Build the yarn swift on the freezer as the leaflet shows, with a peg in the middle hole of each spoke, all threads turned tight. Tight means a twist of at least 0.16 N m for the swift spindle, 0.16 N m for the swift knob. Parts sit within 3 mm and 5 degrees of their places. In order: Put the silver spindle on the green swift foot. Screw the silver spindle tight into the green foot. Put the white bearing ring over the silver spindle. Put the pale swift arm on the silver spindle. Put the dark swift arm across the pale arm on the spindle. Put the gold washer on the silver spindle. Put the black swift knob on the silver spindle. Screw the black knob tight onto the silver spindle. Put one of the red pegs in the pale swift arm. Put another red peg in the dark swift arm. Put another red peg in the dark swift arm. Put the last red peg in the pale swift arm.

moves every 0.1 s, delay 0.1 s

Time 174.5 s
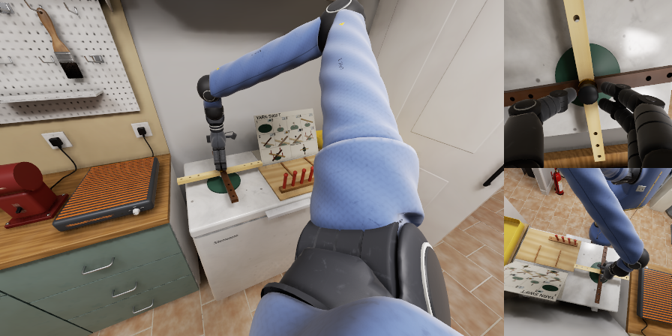C535 R465613426500600499525499403038t500469676i515530678m485529678e562484396 E451535

R500498498500452500500
R500498499500452500500
R501498499500453500500
R500497498500453501500
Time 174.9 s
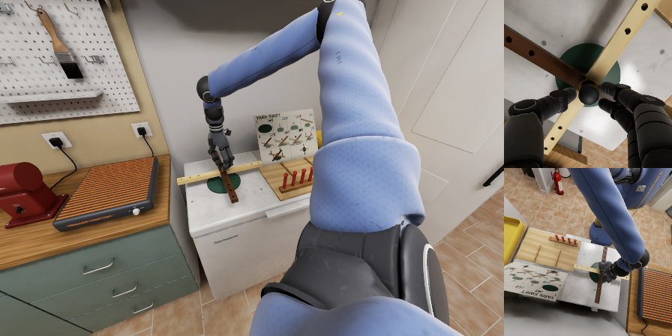C535 R465613426501600500583499445038t500469676i515530678m485529678e559479393 E451535

R501498498500451501500e496492495
R502499498500450500500
R501498498500451500500
R500497499500450500500e492490494
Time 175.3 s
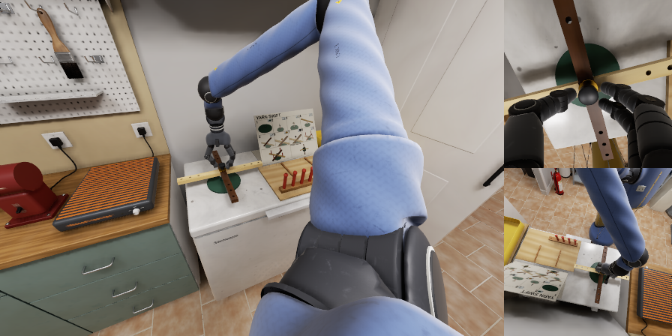C535 R466613426500600500597500525038t500469676i515530678m485529678e555471389 E451535

R501498499500450500500
R501499499500450500500
R501498498500463500500
R500497498500484500500
